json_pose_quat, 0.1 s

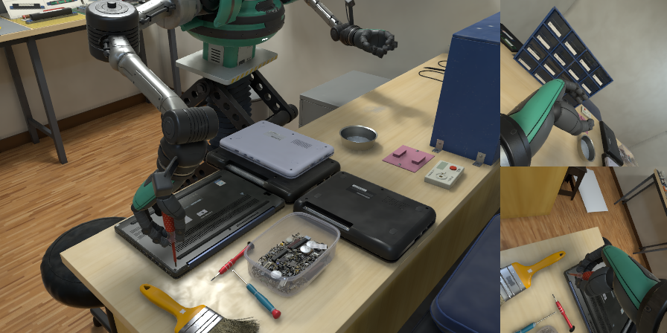R 320 -667 93, 18 18 -97, -91 -35 -23, 10, tips 16 33 124, 25 59 126, 6 57 125, -10 44 56, -22 42 50. L 363 211 207, 37 -93 -2, -93 -36 -3, 42, tips 15 -18 124, 23 -75 126, 6 -75 125, -10 -40 66, -21 -39 60. Base. Camera 765 -1092 584, -47 72 -51, 84 54 -2
{"right": {"position": [0.320, -0.667, 0.093], "rotation": [0.125, -0.820, 0.558, -0.026], "gripper": 0.010, "thumb": [0.016, 0.033, 0.124], "index": [0.025, 0.059, 0.126], "middle": [0.006, 0.057, 0.125], "ring": [-0.010, 0.044, 0.056], "little": [-0.022, 0.042, 0.050]}, "left": {"position": [0.363, 0.211, 0.207], "rotation": [0.385, 0.584, -0.412, 0.584], "gripper": 0.042, "thumb": [0.015, -0.018, 0.124], "index": [0.023, -0.075, 0.126], "middle": [0.006, -0.075, 0.125], "ring": [-0.010, -0.040, 0.066], "little": [-0.021, -0.039, 0.060]}, "base": [0.000, 0.000, 0.000]}

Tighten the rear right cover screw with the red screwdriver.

{"right": {"position": [0.319, -0.666, 0.093], "rotation": [0.132, -0.925, 0.355, 0.005], "gripper": 0.001, "thumb": [0.017, 0.051, 0.118], "index": [0.023, 0.051, 0.123], "middle": [0.006, 0.050, 0.122], "little": [-0.021, 0.042, 0.050]}, "left": {"thumb": [0.015, -0.018, 0.125], "ring": [-0.010, -0.041, 0.066]}}
